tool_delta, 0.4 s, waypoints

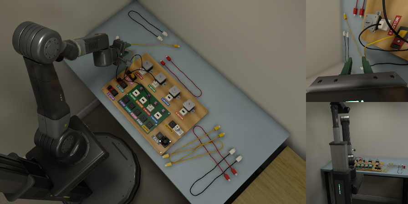R -207 1114 726, 33 70 63, -35 71 -61, 30. Base. Camera 1237, -7 93 37, 100 7 0

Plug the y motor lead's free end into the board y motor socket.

R428479538496484550500 B500500500
